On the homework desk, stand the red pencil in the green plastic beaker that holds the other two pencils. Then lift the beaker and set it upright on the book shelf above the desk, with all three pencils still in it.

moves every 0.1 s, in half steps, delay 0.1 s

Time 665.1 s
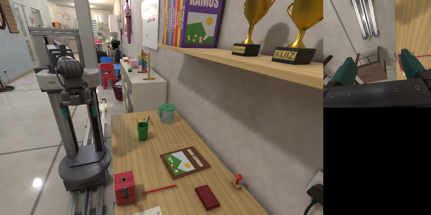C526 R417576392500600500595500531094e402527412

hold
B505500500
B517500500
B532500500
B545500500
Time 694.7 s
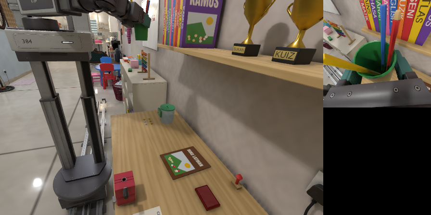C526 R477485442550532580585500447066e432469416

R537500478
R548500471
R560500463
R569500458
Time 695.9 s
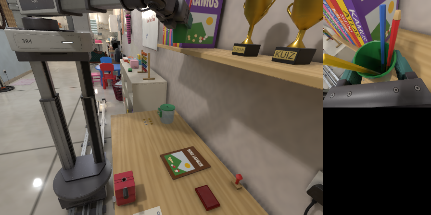C526 R521485420549533581585500448066e472469394

R592500493
R585500504
R569500508
R555498510
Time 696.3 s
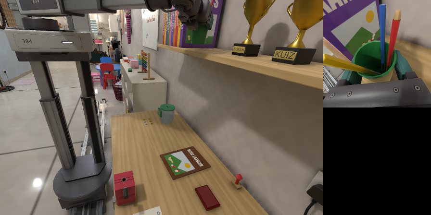C526 R539485419549533581585500448066e491469391

R540498509
R527500506
R514500504
hold
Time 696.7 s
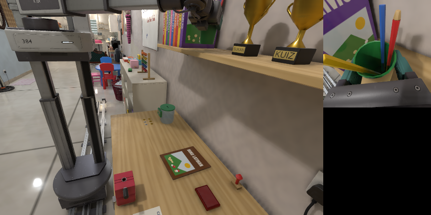C526 R546485421550533580585500447066e499469392

hold
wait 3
R498510501e500510500
R500524500e500524500
R500536500e500536500
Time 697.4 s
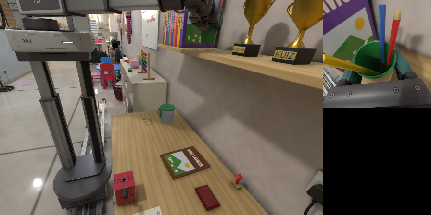C526 R546485421550533580585500447066e500469393

R500534500e500532500
hold
hold
R500502500
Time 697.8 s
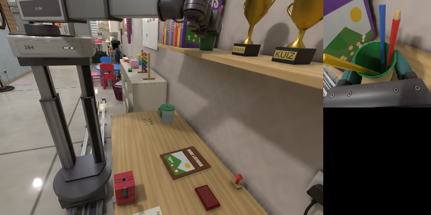C526 R546491421550532581585500447066e500475393

hold
hold
R502502499500500500529
hold
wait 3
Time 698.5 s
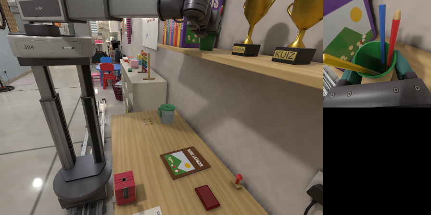C526 R546491421550532581585500447067e500475393

hold
hold
hold
R496502495
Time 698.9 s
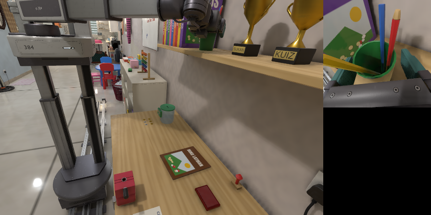C526 R547491421550533580585500447094e500475393

R488502483
R477500465
R464498450
R455500441
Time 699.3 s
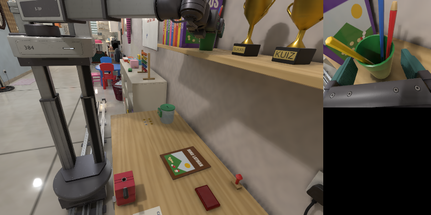C526 R543491416550532581585500447094e498476390

R447500437
R443500438
R445500443
R451500456
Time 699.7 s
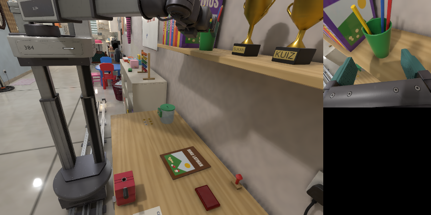C526 R533491404550532581585500447094e488476379

R462500470
R473500481
R487500491
R497500497
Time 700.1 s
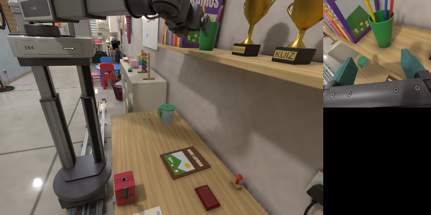C526 R526491398550532581585500447094e481476374

hold
hold
hold
hold
